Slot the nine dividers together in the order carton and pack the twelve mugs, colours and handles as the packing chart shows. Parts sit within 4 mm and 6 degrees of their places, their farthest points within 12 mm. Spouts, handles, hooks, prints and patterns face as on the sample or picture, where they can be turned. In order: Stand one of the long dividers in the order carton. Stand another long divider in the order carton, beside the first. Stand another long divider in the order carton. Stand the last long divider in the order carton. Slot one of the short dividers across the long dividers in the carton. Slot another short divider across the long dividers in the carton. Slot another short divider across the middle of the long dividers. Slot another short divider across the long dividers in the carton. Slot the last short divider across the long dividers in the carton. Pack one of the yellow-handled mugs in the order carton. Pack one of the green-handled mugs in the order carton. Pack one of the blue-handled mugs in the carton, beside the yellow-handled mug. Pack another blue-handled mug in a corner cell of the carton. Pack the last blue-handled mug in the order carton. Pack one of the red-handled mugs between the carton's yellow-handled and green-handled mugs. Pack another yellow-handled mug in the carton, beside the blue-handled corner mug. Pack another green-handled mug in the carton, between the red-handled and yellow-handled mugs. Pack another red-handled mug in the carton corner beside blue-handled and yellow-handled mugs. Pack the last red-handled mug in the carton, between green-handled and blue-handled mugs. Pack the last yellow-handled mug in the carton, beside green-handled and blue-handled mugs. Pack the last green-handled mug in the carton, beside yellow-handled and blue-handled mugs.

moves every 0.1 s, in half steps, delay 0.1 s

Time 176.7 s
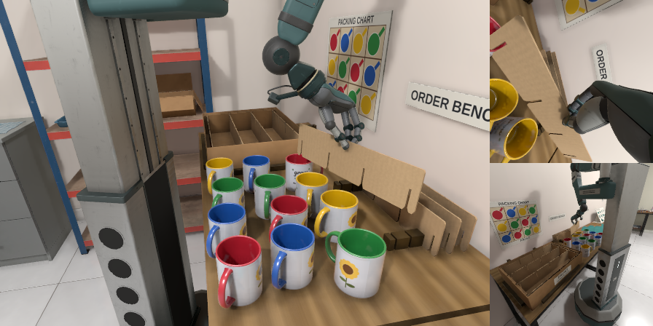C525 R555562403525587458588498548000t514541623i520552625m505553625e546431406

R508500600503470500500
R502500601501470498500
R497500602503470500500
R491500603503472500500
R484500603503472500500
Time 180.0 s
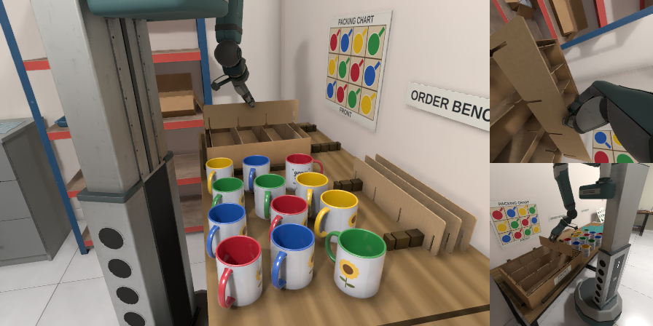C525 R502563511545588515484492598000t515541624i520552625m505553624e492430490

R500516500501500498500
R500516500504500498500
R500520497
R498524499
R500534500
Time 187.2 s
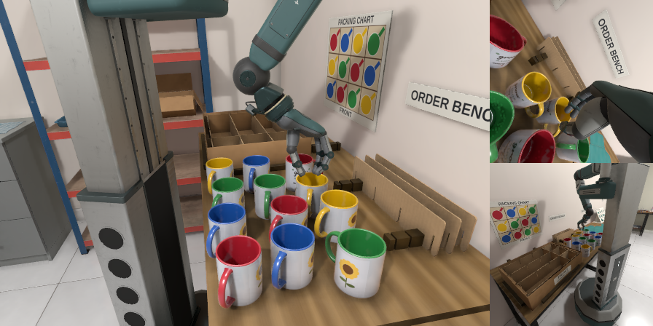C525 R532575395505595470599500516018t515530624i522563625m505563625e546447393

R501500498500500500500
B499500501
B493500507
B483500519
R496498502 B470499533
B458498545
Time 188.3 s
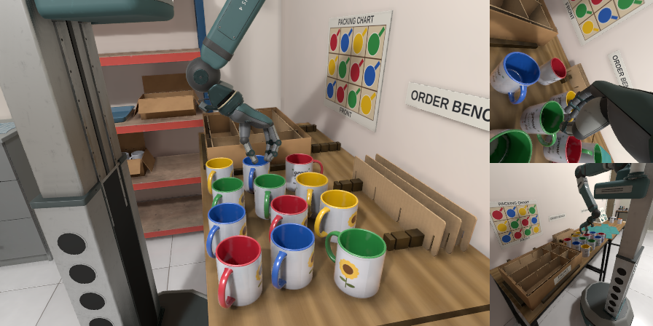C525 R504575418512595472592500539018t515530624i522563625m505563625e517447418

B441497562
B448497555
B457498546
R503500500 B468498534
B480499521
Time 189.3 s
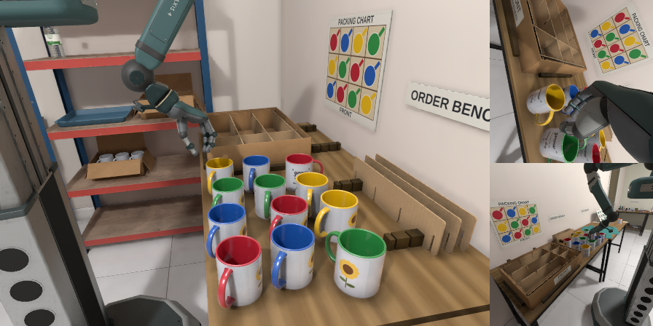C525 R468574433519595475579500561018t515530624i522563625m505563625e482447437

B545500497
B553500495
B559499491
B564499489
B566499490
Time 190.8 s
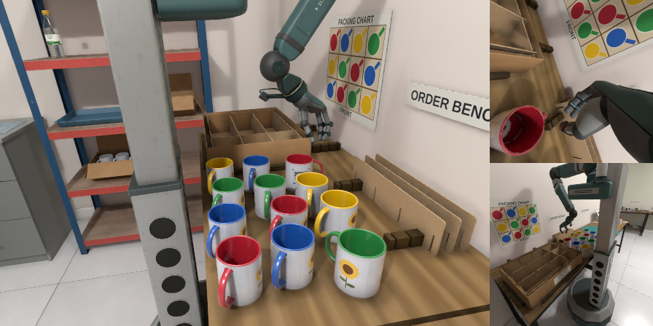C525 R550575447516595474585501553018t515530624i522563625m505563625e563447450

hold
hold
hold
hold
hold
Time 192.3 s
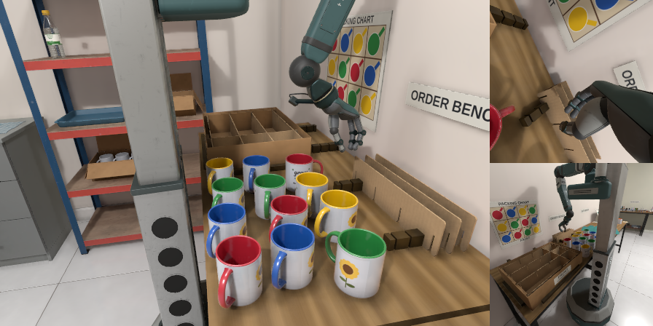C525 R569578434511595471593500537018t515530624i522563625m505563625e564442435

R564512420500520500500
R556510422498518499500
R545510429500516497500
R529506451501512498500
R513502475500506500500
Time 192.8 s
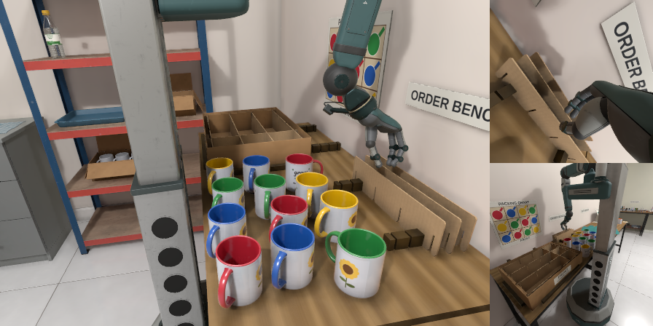C525 R585582414506595470598500519018t515530624i522563625m505563625e562442419

R504500488
R501500496
hold
hold
hold
hold
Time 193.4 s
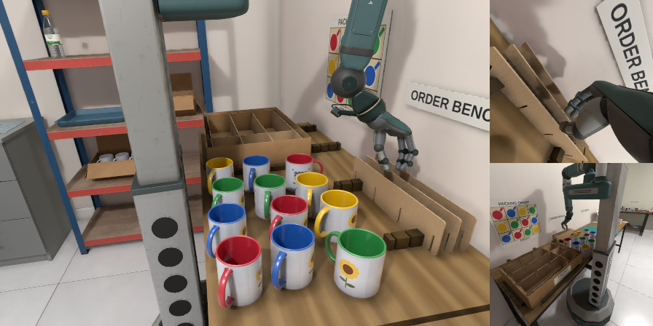C525 R587582410505595470599500516018t515530624i522563625m505563625e562443417

R499500502
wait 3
R500520500
R499538502
R499542502
R500538500
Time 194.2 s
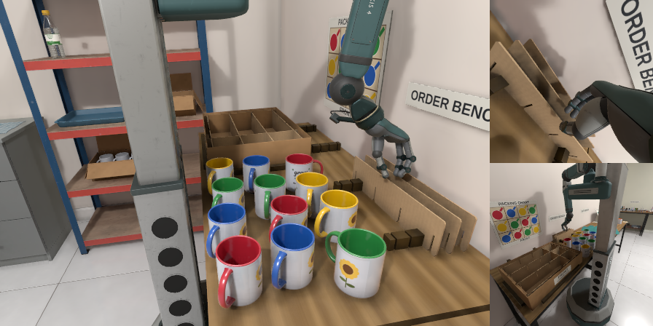C525 R587587411505595470599500516018t515530624i522563625m505563625e562447417

R500530500
R500520500
R500510500
Rm499501501
hold
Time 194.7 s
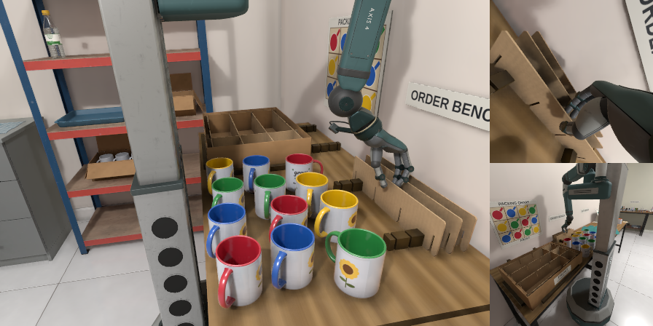C525 R587593411505595470599500516017t515530624i522563625m504562624e562454417

Rt500504501i500496501m500497501
Ri500496500m500496500
Rt500504500i500495500m500495500
Rt500506500i500494500m500495500
Rt500506500m500495500
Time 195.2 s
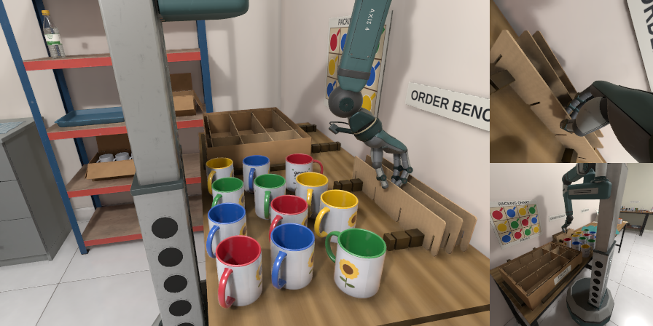C525 R587593411505595470599500516008t515535625i522558626m504557625e562454417

Rt500505500i500494500m500495500
Rt500506500i499494500m500495500
Rt501507497i499494498m500498499
Rt503522490i498487493m501494496
Rt505534481i498479488m501490493
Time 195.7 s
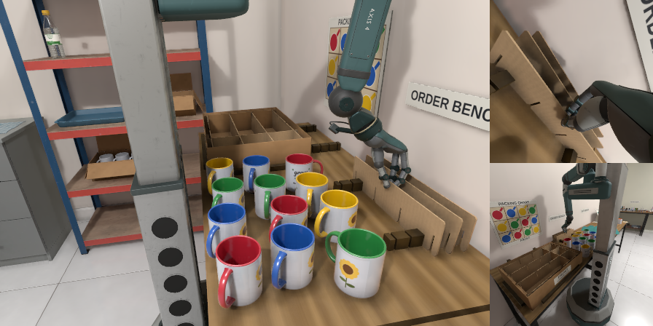C525 R587593411505595470599500516000t515540624i521553626m504553625e562454417

Rt505536480i498477487m501489493
Rm500488494
R500492500
R500482500
R500456500
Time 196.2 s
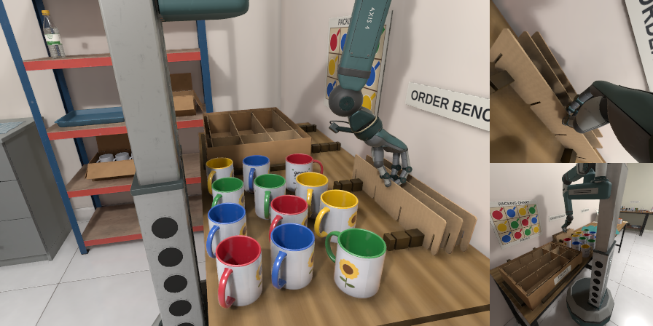C525 R587592411505595470599500516000t515541624i521552625m502553625e562453417

R500430500
R498412499
R498406499
R500412500
R500426503
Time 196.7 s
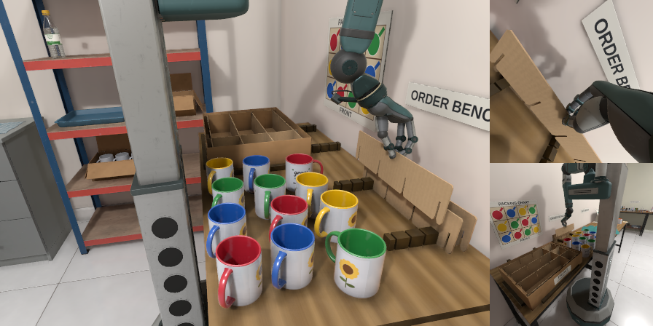C525 R587571411506595470599500517000t515541624i521552625m502553625e561434417

R501452516500496500500
R502478534500492500500
R502494564500484500500
R499498592500476500500
R493500607500472500500
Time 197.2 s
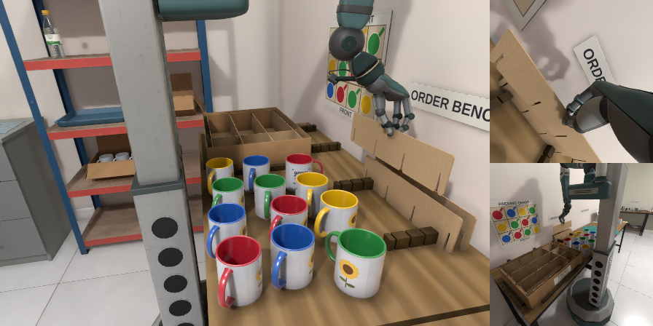C525 R587562424509595471596500528000t515541624i521552625m502553625e560423427

R488500613501472498500
R482502611501472498500
R478502611500470500500t504534481m503488493
R472500609500470500500
R466500607503472500500
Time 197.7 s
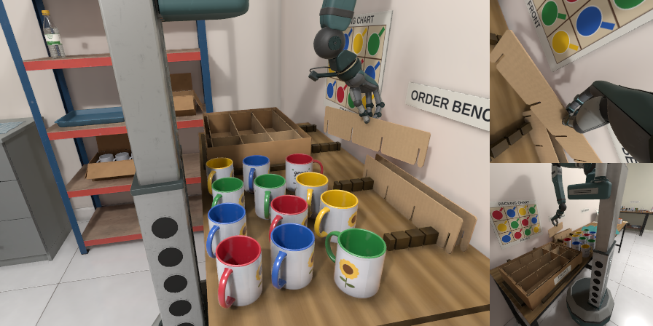C525 R582562450517595474586499551000t515541624i521552625m502553624e560423445

R463500604503472500500
R459500602501470498500
R453500600501470498500
R449500596502472501500
R444500593502472501500
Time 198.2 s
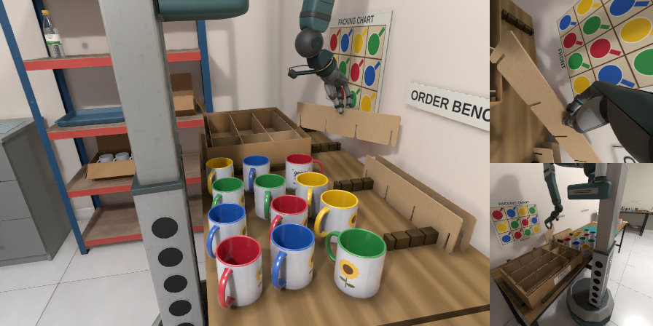C525 R571562477524595480569498573000t515541624i521552625m501552624e554424468

R442500589503472500500
R439502586503472500500
R435502584502470501500
R430500580500470500500
R427498578502470501500
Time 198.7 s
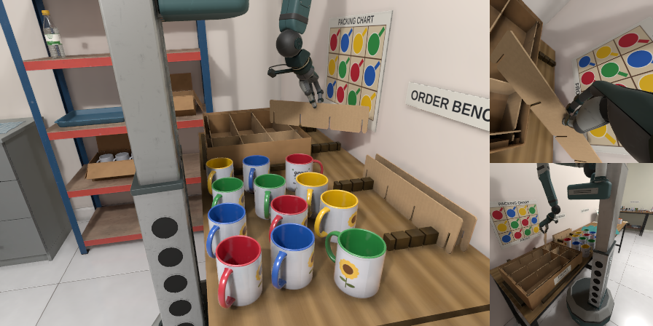C525 R555562500528595488547498588000t515541624i521552625m501552624e543425487

R424500576502472501500
R422500572503472500500
R418500566503472500500
R414500563502470501500t503534481i498476487m504487492
R410500561502470501500
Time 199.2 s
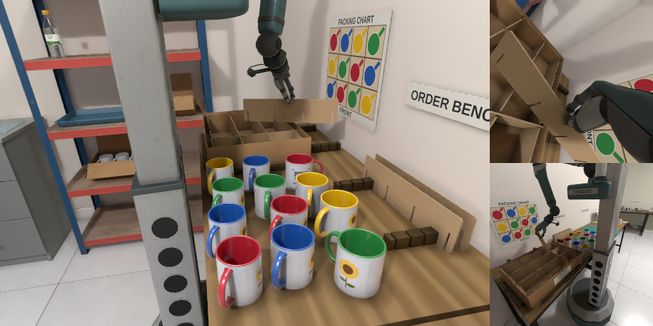C525 R532562521531595498518496598000t514541624i521552625m501552624e522425505

R408500557502472501500
R406500550502472501500
R405500544502472501500
R407500538502472501500
R417500531502476501500
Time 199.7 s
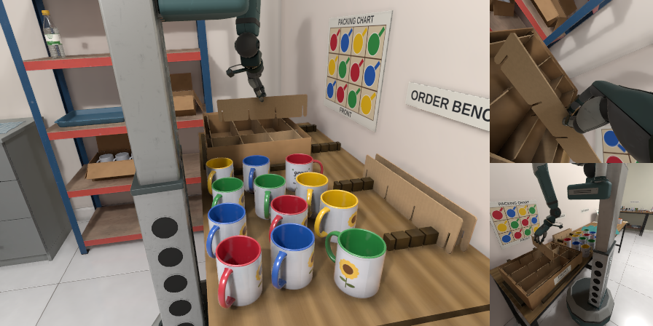C525 R510562533530595506494496600000t514541624i520553625m501552624e506425513

R443500520502484501500
R468500509500492500500
R485500504
hold
R497498500500500500500
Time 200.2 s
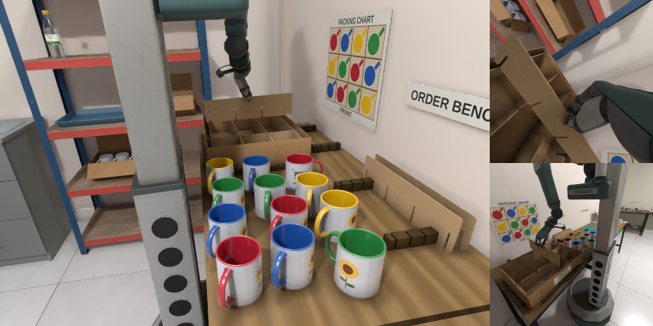C525 R499563537529595509483495599000t514541624i520553625m501552624e495425516

hold
hold
R501494498
R501490498
R500492500
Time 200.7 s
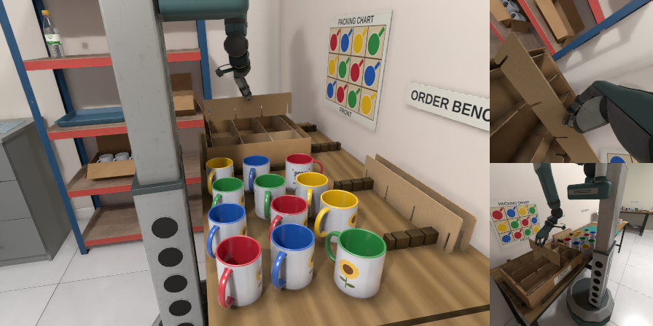C525 R499561537529595509483495599000t514541624i520553625m501552624e495424516

hold
Rt502534481i499476487
hold
B499500501
B493500508
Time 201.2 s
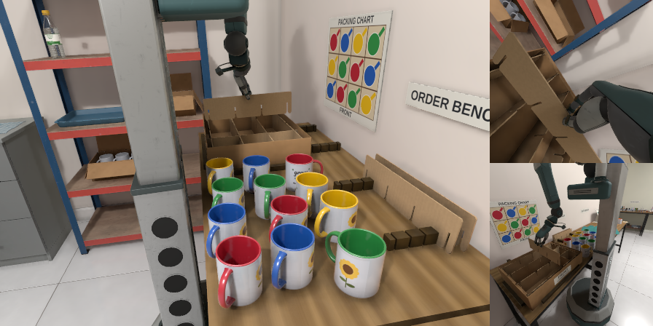C525 R499561537529595509483495598000t514541624i521553625m501552624e495423516

B482500521
R494498498 B469499535
B458498549
R494498498 B449497558
B442497565
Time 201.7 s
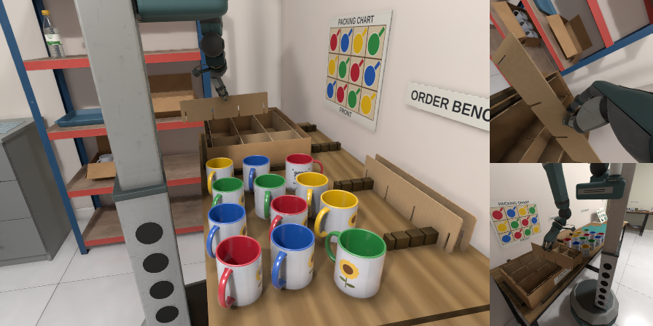C525 R471561536527595513471495596000t514541624i521553625m501552624e474423515

B438496568
B437496571
R497498498 B439496568
B443497563
B451497555
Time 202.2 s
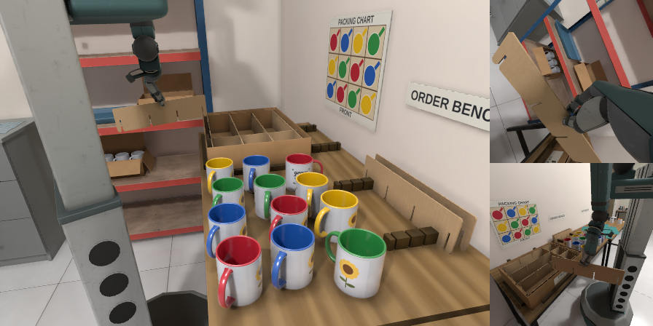C525 R412561523523595520447495585000t514541624i521553625m501552624e421423503

B460498545
B472499531
R503502502 B484499517
R508502503 B495499503
B501499488
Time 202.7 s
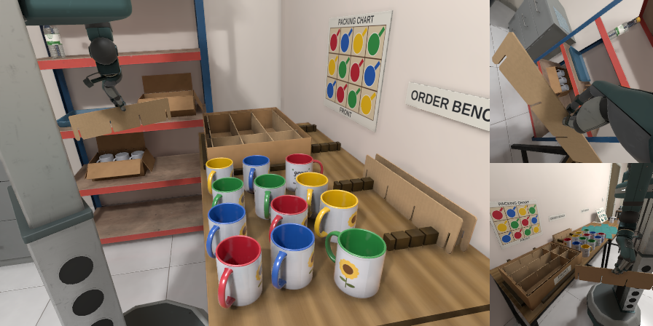C525 R386561511521595523437495578000t514541624i521553625m501552624e393423491

B503499473
B504499459
B504499447
R503498500 B505499438
B505499431
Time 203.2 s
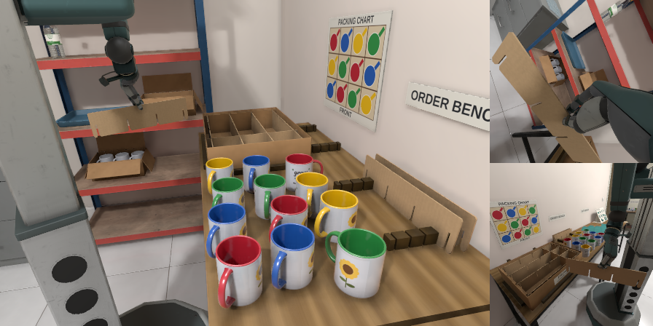C525 R403561514524595519449495586000t514541624i521553625m501552624e405423493

B505499428
B505499430
B505499434
B505499441
B504499452
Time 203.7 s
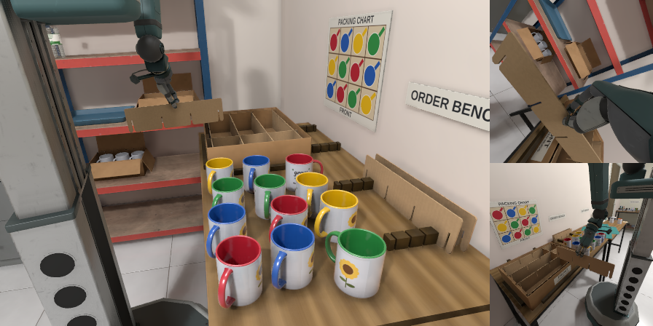C525 R438561512528595512476495597000t514541624i521553625m501552624e435423491

R500500500 B502499465
B501499478
B502499491
R497500500 B509499496
Rt501534481i498475486m504486492 B521499494
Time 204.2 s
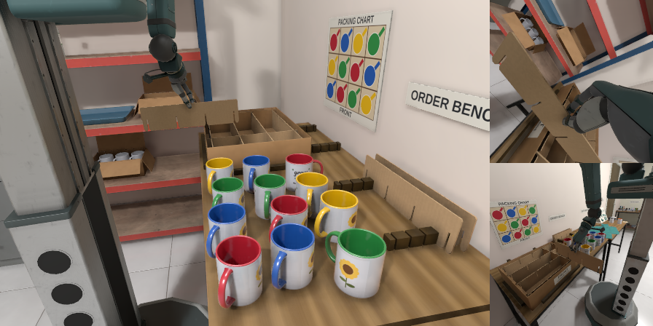C525 R447561510529595510483495598000t514541624i521553625m501552624e442423489

B535499492
B546499492
B554499489
Rm503487492 B559499487
B561500486
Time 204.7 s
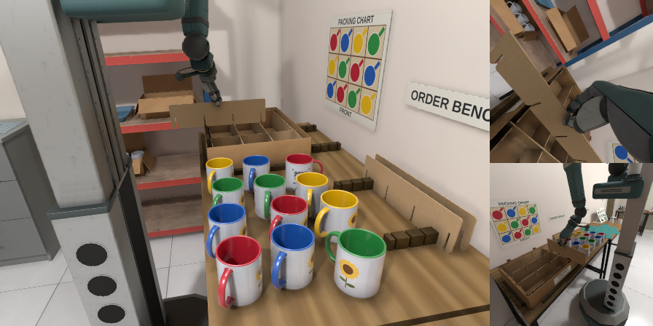C525 R476561513529595508489495599000t514541624i521552625m502552624e466423491

B560500485
Rm504485491 B555500485
B547500487
Rm503486492 B535500490
Rm501488493 B523501494
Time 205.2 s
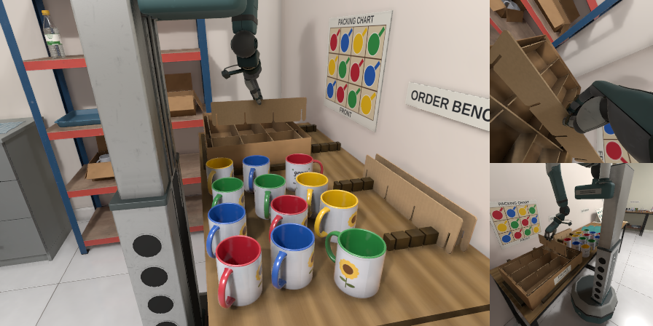C525 R512561514529595506495495600000t514541624i521552625m504553624e502423493

Rm500489494 B510501498
hold
Rm502485492
Ri498477487m501486493
Rt503533482m499488494
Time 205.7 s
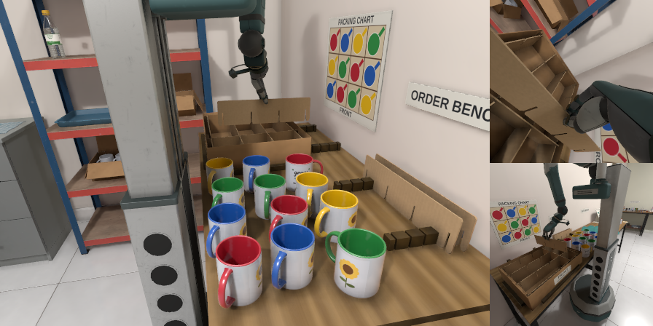C525 R515561514530595506495495600000t513541624i521551624m508555625e509423494

Rm497490495
Ri498478488m499486493
hold
Rt505533482m500484491
hold
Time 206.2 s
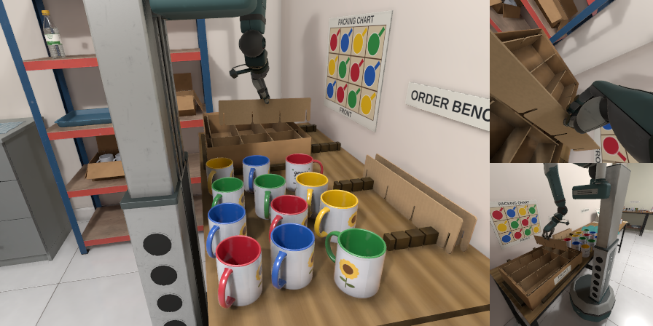C525 R516561514530595506496495600000t512541623i521551625m503555626e509423494

Rm502483490 B500500500
R498500503
R493500510500498500500
R481502529500492500500m500486493
R470502547497488500500
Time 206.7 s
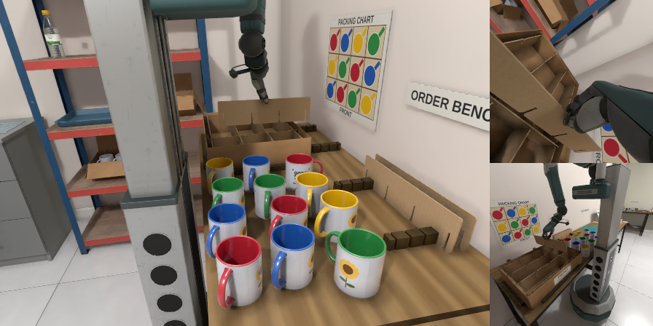C525 R515561516530595506494495600000t513541624i521551625m506555625e508423494

R458504563497484500500
R446504572497482500500t505533482m497488494
R444504568497484500500
R450502558499486502500
R464502535499490502500t506533482m499485492
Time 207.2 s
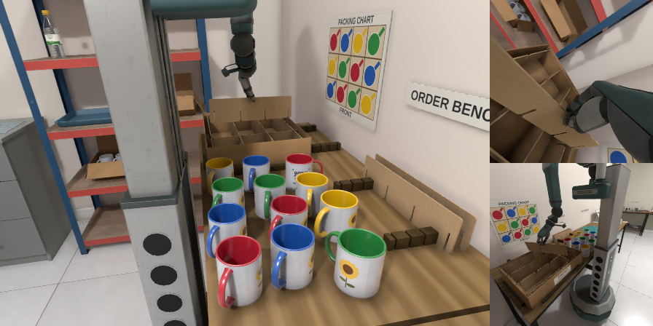C525 R501562534528596508479498598000t513541624i521551625m506555626e495423497

R480500517
R490500507
Rm496487493
hold
hold
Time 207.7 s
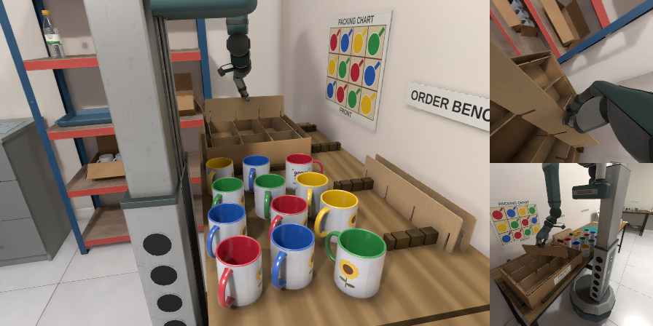C525 R498562537528596508477498597000t514541624i521551625m508555626e493424497

Rt507534481i498479488m498485491
hold
R500498497
Rm501485492
hold
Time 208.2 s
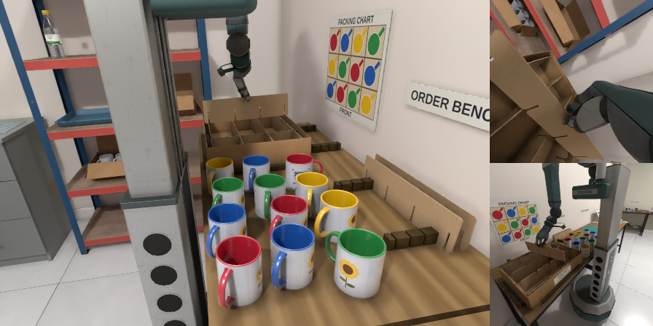C525 R498562536528596508477498597000t514541624i521552625m503554625e493424497

hold
R501502498503500500500t506533482i498477488m496487493
R501502498504502501500
R502506497512506504500
R505510494520512507500i498476487m503485492
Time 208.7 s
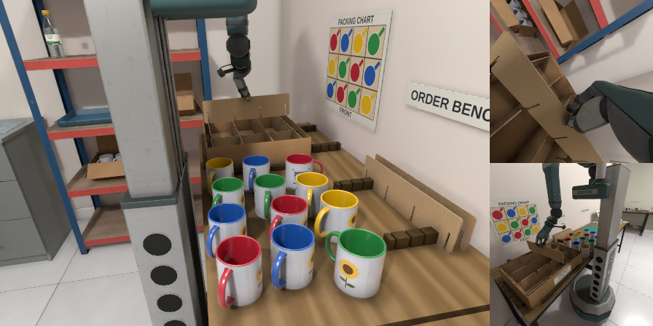C525 R498563536527596511478495597000t514541624i521553625m501553624e493424497

R505512494524514508500
R505514494526512509500
R505512494521510505500m500487492
R504512495515506504500
R503518500508504503500
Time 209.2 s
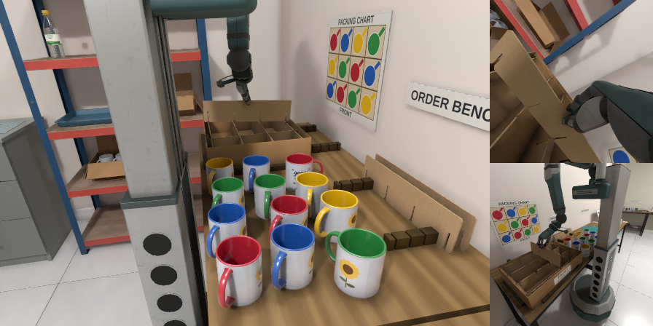C525 R499566535522594527489475596000t515541624i521552625m507553625e495434499

R501530498m498488493
R501540498
R500548500
R500550500
R498546499
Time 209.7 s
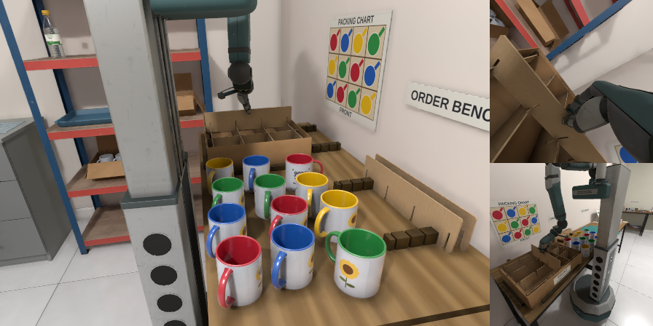C525 R500577535522593529491473596000t516541624i521552625m508553624e496447500

R499538502497498498500
R498528503491494496500
R495518506488492493500
R495514506488492493500
R495516506491494496500
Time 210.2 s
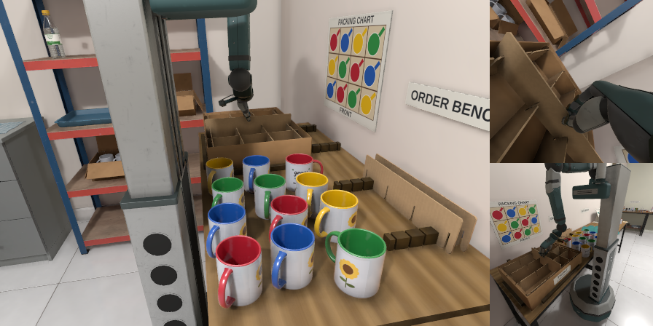C525 R499582536525594524485479597000t516541624i521552625m508552624e495449501

Rt505535480m497490495
hold
hold
R499508502
R499502502
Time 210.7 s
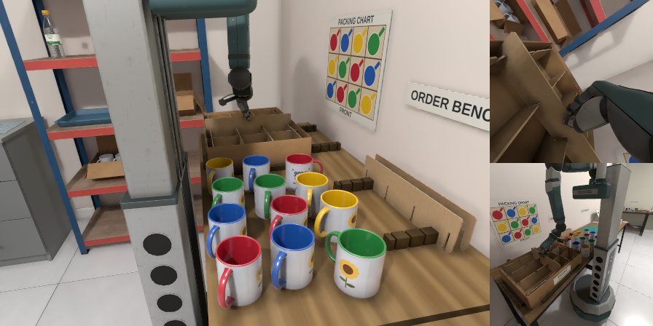C525 R499582536525594523484481597000t515541624i521553625m505553624e495449501

R499498502
R497492500
hold
R498496499
hold
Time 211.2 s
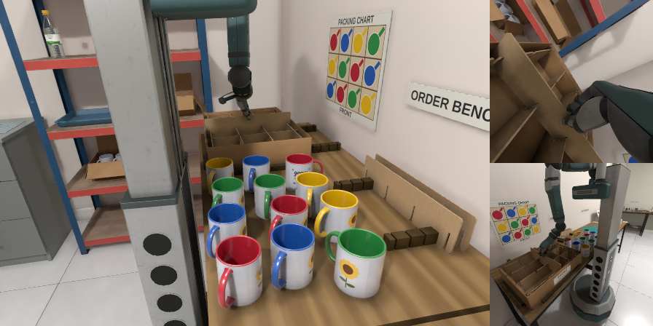C525 R499581537525594522483481597000t515541624i521553625m505553624e495447501

hold
R500498503493498500500
R499496504487496498500
R501496506481496499500
R501500506480496500500
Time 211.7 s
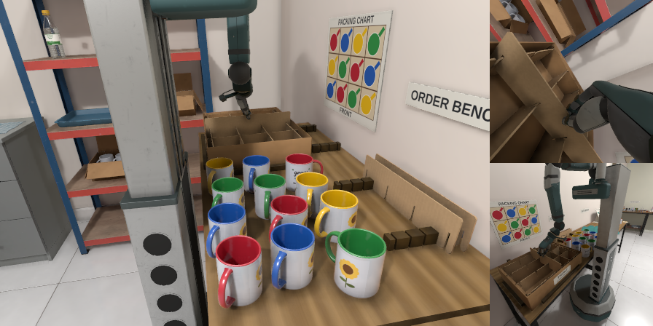C525 R499581537526595517481488598000t515541624i521553625m505553625e495445501

R500508503
R501516498
R501516496502502501500
R500512497
R500508500
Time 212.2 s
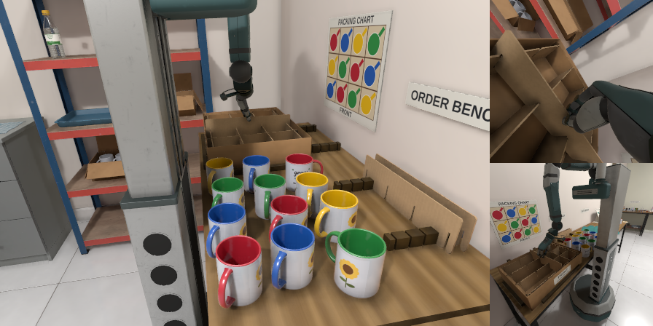C525 R499583537525596511481494598000t515541624i521553625m505553625e495445501

Rt505534481i498477487m499488493
hold
hold
hold
hold
R503500500
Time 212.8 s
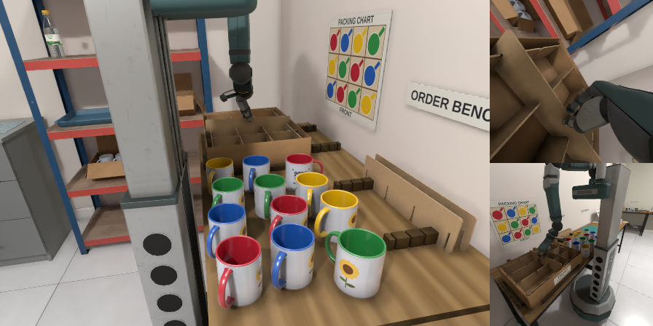C525 R499584537525596511481494598000t514541624i521552625m501553624e495446501

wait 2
R501504498505498496500
R498508496509496494500m504487493
R498514496
R500524497
R501536498
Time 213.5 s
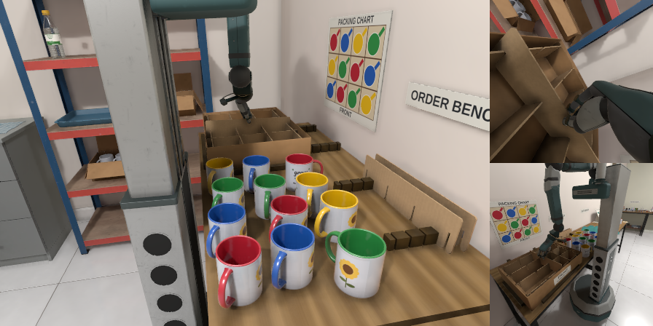C525 R499586537527595516479490597000t514541624i521552625m502553624e494449501

R501546498m503490495
R500548500
R500524503
R498506499501500498500
hold
